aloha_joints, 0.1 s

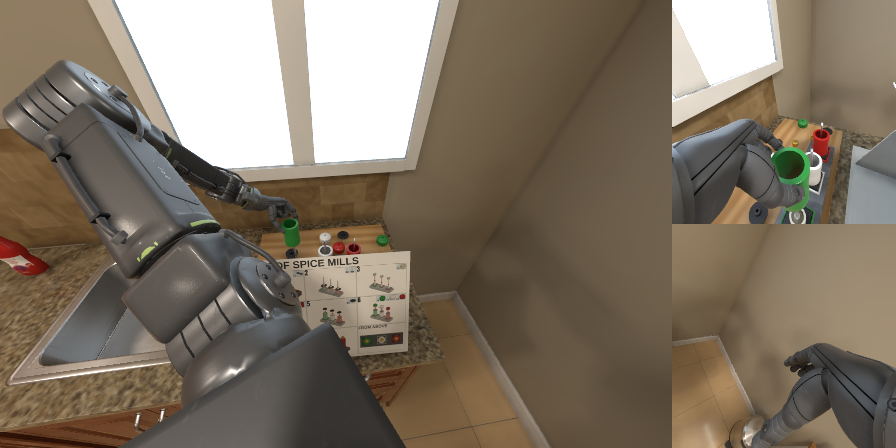R joints -9 133 44 117 112 -68 54, 429 -199 1472, 0 0 -100, 100 0 0, 81, tips 13 -10 103, 18 89 104, 3 90 105, -11 90 102, -24 88 86. L joints 31 125 -92 100 27 40 102, 240 569 1171, 21 -51 -84, -92 -38 0, 28, tips 12 -12 104, 13 -67 105, 6 -38 52, -9 -36 47, -19 -35 42. Torso joints 940. Base. Head 58 42. Camera 96 73 1618, 39 63 -67, 85 -53 0
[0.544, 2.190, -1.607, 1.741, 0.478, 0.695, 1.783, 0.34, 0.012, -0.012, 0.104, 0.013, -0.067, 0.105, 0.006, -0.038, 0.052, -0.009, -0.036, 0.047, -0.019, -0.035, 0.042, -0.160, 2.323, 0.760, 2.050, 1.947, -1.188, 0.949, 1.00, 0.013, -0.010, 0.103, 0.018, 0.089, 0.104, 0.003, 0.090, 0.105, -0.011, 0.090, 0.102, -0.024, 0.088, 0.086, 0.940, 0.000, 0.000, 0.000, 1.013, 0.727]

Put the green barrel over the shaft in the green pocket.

[0.569, 2.147, -1.641, 1.721, 0.490, 0.680, 1.750, 0.16, 0.015, -0.035, 0.100, 0.015, -0.045, 0.101, 0.006, -0.038, 0.052, -0.009, -0.036, 0.046, -0.018, -0.035, 0.042, -0.160, 2.324, 0.761, 2.050, 1.947, -1.188, 0.950, 1.00, 0.013, -0.010, 0.103, 0.018, 0.089, 0.104, 0.003, 0.090, 0.105, -0.011, 0.090, 0.102, -0.024, 0.088, 0.086, 0.940, 0.000, 0.000, 0.000, 1.013, 0.727]
